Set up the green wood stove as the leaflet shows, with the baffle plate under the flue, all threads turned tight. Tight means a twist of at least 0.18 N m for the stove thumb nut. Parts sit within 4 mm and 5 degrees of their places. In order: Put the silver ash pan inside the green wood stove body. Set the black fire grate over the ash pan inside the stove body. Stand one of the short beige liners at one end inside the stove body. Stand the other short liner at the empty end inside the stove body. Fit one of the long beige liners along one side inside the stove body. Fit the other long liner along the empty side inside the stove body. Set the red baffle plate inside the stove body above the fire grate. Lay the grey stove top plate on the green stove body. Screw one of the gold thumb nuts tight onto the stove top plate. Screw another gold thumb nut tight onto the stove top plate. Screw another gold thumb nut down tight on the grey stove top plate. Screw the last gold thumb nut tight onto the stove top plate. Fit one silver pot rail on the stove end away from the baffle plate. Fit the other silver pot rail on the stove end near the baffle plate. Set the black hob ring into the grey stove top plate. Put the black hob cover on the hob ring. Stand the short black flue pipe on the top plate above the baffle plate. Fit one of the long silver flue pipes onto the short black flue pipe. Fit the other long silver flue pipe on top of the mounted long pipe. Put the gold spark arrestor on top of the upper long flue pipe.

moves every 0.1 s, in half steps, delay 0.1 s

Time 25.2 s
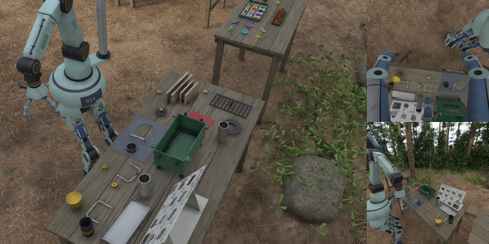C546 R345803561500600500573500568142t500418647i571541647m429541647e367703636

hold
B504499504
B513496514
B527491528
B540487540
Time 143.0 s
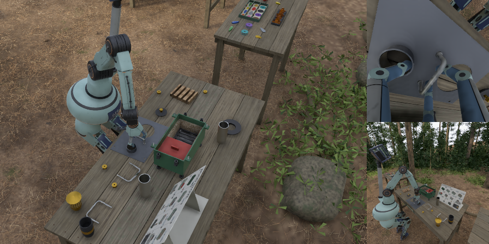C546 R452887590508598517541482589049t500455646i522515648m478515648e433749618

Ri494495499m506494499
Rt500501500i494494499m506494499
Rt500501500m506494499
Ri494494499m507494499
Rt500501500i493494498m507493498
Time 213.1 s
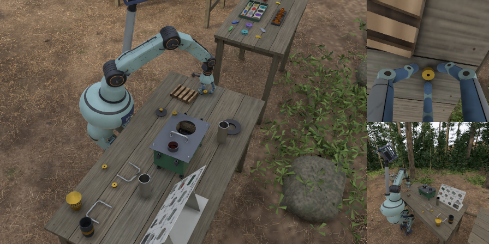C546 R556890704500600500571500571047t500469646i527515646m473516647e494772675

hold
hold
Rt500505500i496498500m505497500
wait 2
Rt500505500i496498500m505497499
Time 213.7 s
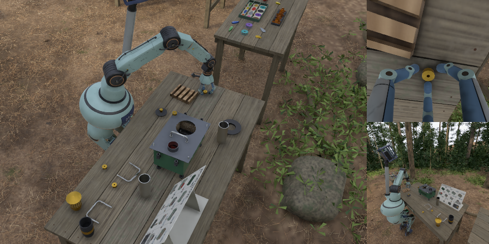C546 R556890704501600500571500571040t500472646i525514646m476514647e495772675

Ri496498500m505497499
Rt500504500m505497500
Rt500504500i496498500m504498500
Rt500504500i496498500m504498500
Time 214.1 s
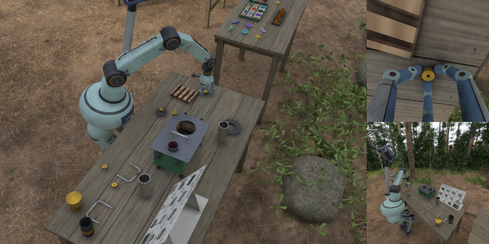C546 R556890704501600500571500571030t500477646i521512646m481511646e495772675

Rt500504500m504497500
Rt500505500i496498500m502499500
Rt500502499i497498498m504498498
Rt500506497i491495496m509495495
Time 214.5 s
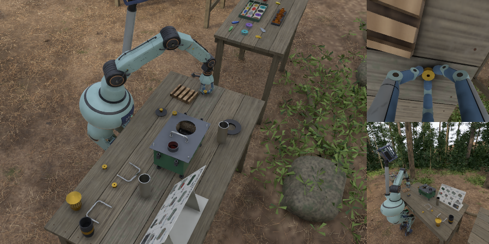C546 R556890704501600500571500571024t500481647i518510647m483510647e495772675

Rt500510495i486492493m514492492
Rt500510495
R500494500
R500482500i487494494
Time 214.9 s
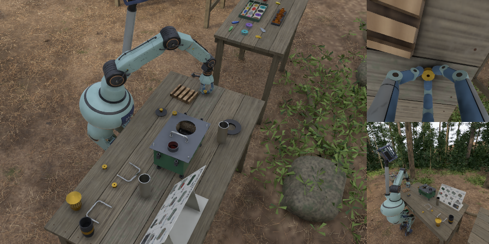C546 R556890704500600500571500571021t500482646i517509646m485509646e495772675

R500458490500494500500t500507497i489495495m510493495
R497434471500480500500t500506497i491496496m508494496
R495424444500466500500
R496430418500458500500
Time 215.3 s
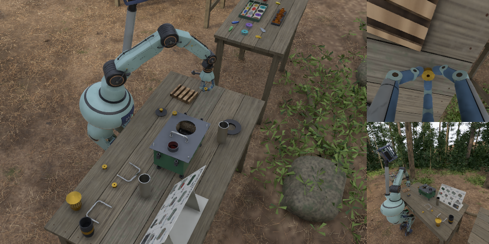C546 R555877697501600500560499580022t500481646i517509646m484509646e490763670

R495442400500456502500t500508497i489495495m510494495
R495450391500454502500t500509496i488494494m512493494
R494456393500454500500t500510496i487494494
R493456391498452500500
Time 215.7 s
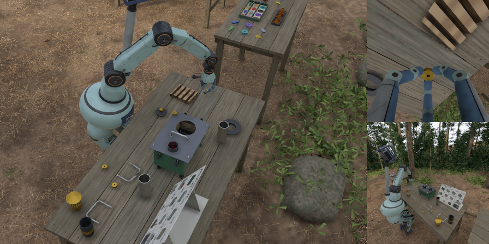C546 R554867678500600501534499594022t500481646i517509646m484509646e485757661

R495458391498454500500
R496458394500456500500
R494456393498454502500
R494456393498454502500
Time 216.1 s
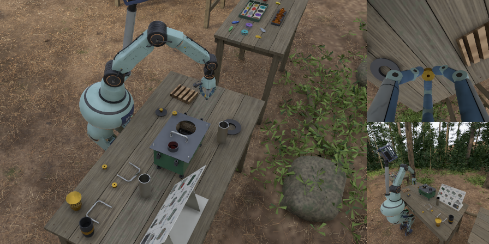C546 R553856651500600501496499600021t500482646i517510646m484509646e478750649

R494458393498454500500
R495456389498454500500
R495456389500454500500
R495456391500452500500
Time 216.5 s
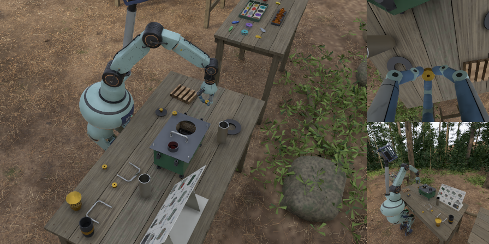C546 R552848631500600501467499594021t500482646i517510646m484509646e474748643

R495458391498454500500
R494458393498454500500
R493458389498456500500
R493460387498460500500
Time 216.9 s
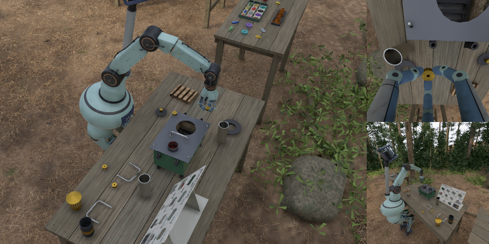C546 R550838604500600501434499575021t500482646i517510646m484509646e473749633

R495474398498470500500
R496494420
R497510445
R499518471
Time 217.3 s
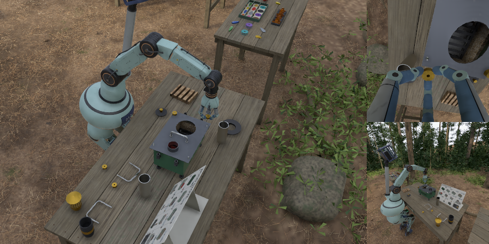C546 R549835587500600501425500566021t500482646i517510646m484509646e474752627

R500516490
R498508498
hold
hold
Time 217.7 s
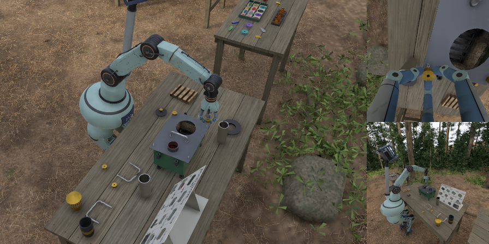C546 R549838585500600500425500566021t500482646i517510646m484509646e475754625

hold
R502508500500500502500
R502516500
R500520500
R500520502498500500500
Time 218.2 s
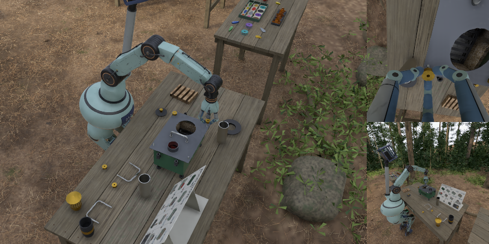C546 R549840585500600500425500566021t500482646i517510646m484509646e476754625

R500520502
R500516500
R500512500
R500506500
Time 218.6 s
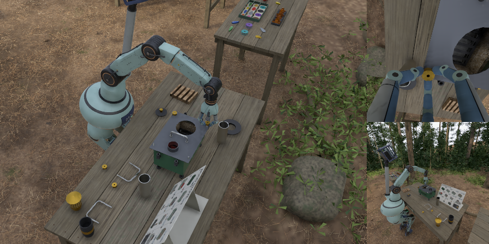C546 R549844585500600499425500566021t500482646i517510646m484509646e476755625

hold
hold
R500506500
R500512500500504500500
R500510500500522500500
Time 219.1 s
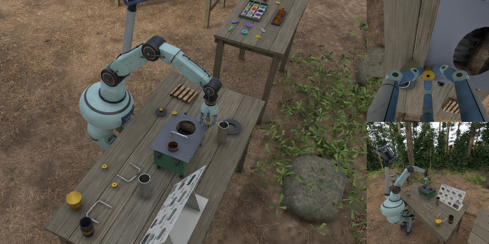C546 R549845585500600499425500566021t500482646i517510646m484509646e477755625

R500502500500548500500t500508497i488493494m511493495
R500500500500578500500
R500500500500600502500t500505498i492496496m506495497
R498500498500612502500i491497496m506494497
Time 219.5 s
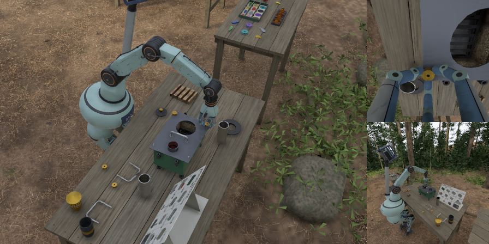C546 R549846585499600500451500587021t500481646i518509646m485509646e477756624

R498500498500612500500t500507497i490496495m508494496
R498500500500614500500t500508496i488495494m509493495
R498502500500612500500t500509496m510493494
R498500500500610500500
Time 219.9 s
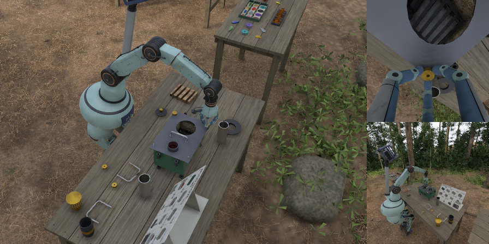C546 R549846585499600500532500595022t500481646i517509646m484509646e477756624

R498500500500614500500
R498500500500614500500
R498500502502612500500
R500500502502614500500
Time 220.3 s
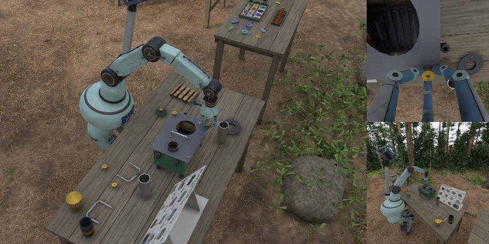C546 R549846585500600501591500541021t500482646i517509646m484509646e477756624

R500500502500614500500
R500500502500610500500
R500500502500610500500
R500500502500612500500
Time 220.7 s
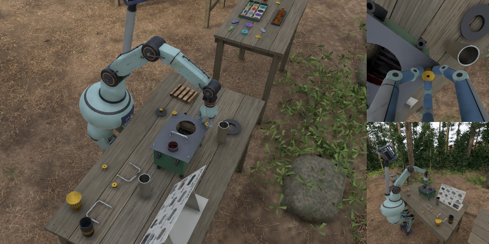C546 R549846585501600501591500459021t500482646i517510646m484509646e476756624

R500500502500610500500
R500500502502612500500
R500500502500612500500
R502500502500614500500
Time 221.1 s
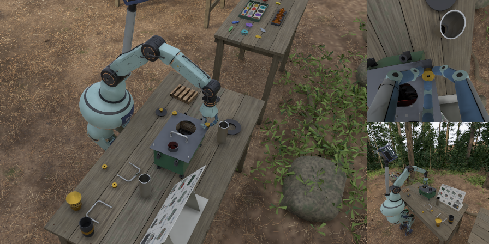C546 R549846585501600501532500405021t500482646i517510646m484510646e476755624

R502498502500614500500
R502500500500610500500
R502500500500610500500
R502498500500612500500
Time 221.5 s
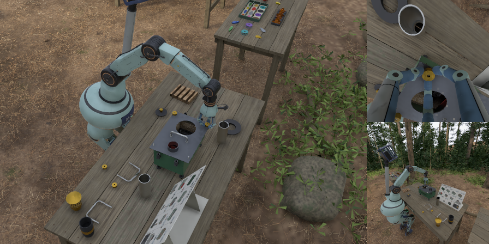C546 R549846585501600500442500419021t500482646i517510646m484510646e476755625

R502500500500612500500
R500500500500614500500
R500498500500608500500
R500498500500588500500
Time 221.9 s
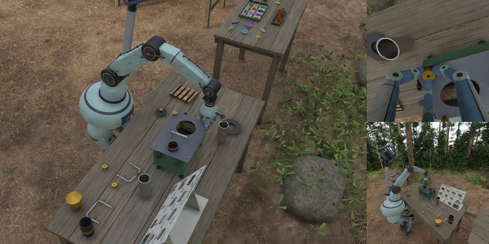C546 R549846585501600499401500488021t500482646i517510646m484510646e477755625

R500500500500566502500
R500500500500536502500
R500498500500512500500t500506497i489496495m507493496
Rt500505498i491497496m506494497
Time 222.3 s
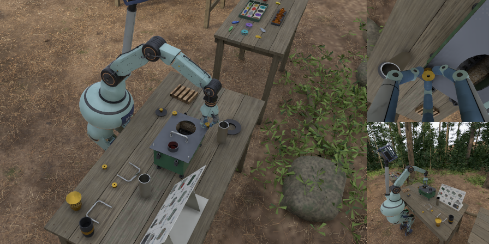C546 R549846585499600499404500528021t500482646i517509646m484510646e477756625

hold
Rt500504498i493497497m505495498
Rt500502499i498499499m502499499
Rt500499500i501500500m499501500
Rt500497500i503502500m498502500
Rt500496500i503502500m497502500
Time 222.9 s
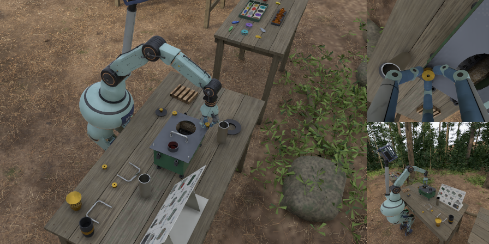C546 R549846585500600499404500528025t500480646i519510646m483510646e477756625

hold
Rt500497500m497501500
hold
R500500500500498500500t500498500i501501500m498501500
R500500500500478500500
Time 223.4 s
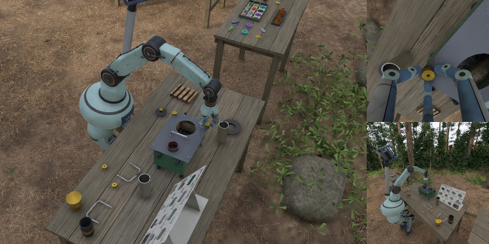C546 R549846585500600499404500528032t500476646i521512646m479512646e477756625

R500500500500452500500
R500500500500422500500
R500500502500398500500
R500498502500388500500
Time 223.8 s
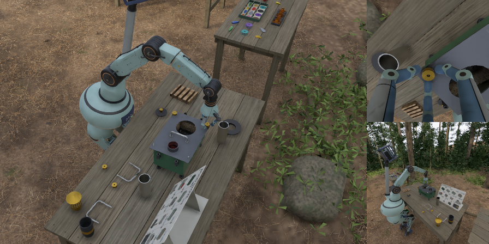C546 R549846585500600499400500495034t500475646i522513646m479513646e477755625

R498498500500390500500
R498498500500388500500
R498500500500388500500
R500500500500386500500
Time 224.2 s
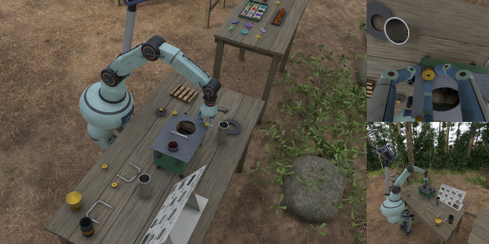C546 R549845585501600499444500417034t500475646i522513646m478513646e476755625

R500500500502386500500
R500500498502388500500
R498500498500386500500
R498500500500388498500
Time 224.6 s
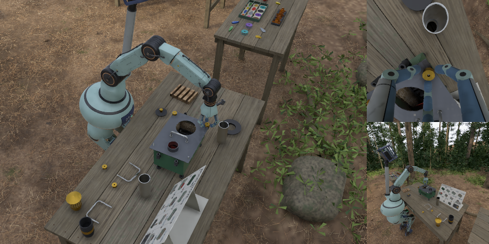C546 R549845585501600501516501401034t500475646i522513646m478513646e476755624

R500500500500386498500
R500500498500388500500
R500500500500388500500
R500500500500388500500
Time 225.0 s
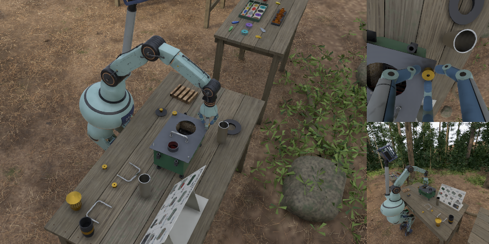C546 R549845585501600501584500445034t500475646i522513646m478513646e476755624

R500500500500386500500
R502500498500388500500
R502500498500388500500
R502500500500386500500
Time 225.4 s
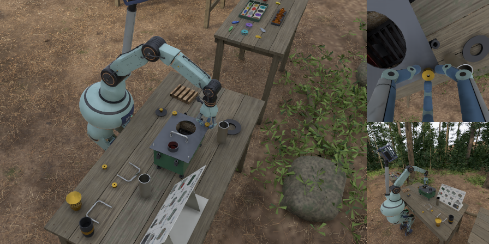C546 R549845585500600502593500536034t500475646i522513646m478513646e477756624

R500500500500388500500
R500500500500388500500
R500500500500388500500
R500500500500388500500
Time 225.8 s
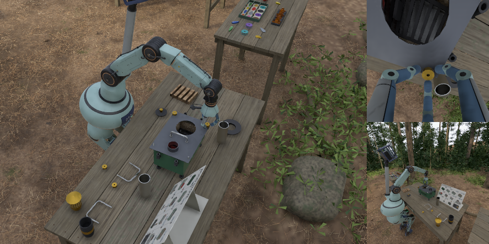C546 R549845585499600501535500594034t500475646i522513646m478513646e477756624

R500500500500390498500
R502500502500388498500
R500500502500392500500
R500500500498410500500
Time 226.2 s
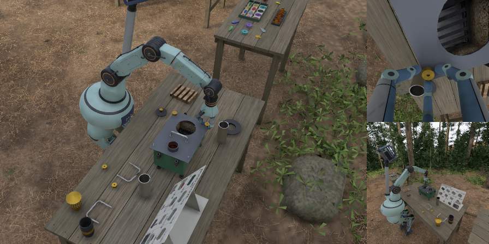C546 R549845585499600500464499593034t500475646i522513646m478513646e477756624

R500500500500438500500
R500500500500466500500
hold
hold
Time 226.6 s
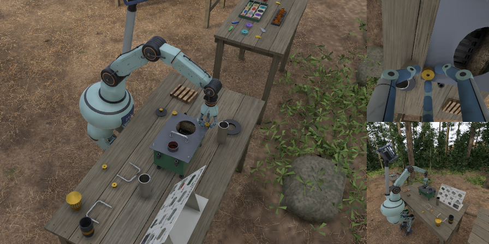C546 R549846585499600499424500564034t500475646i522513646m478513646e477756625

Rt500504500i497498500m504498500
hold
hold
Rt500504500i497498500m504498500
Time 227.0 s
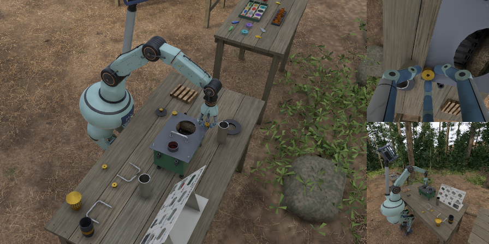C546 R549846585499600499423500564028t500478646i520511646m481511646e477756625

Rt500504500i497498500m504498500
Ri497498500m504497500
Rt500501500i499499500m502499499
Rt500504498i494497497m506496496
Rt500508496i490494495m511494494
Rt500509496i488493494m512493494
hold
R500500500
R500500500500502500500
R500500500500522500500
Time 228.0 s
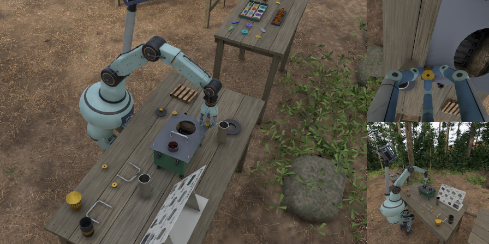C546 R549846585499600499423500564022t500481646i517510646m484509646e477756625

R500498500500548500500t500505498i493496497m508496497
R500498500500578500500
R500500498500600500500m506495497
R500500500500610500500t500506497i491497496m507494496
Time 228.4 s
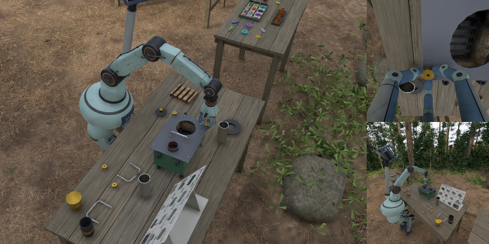C546 R549846585499600500458500591022t500481646i518509646m485510646e477756624

R498500500500612500500t500507497i490496495m508493495
R498500500500612500500t500508497i488496495m509492495
R498498500500612500500t500509496m510492494
R498498500500614500500
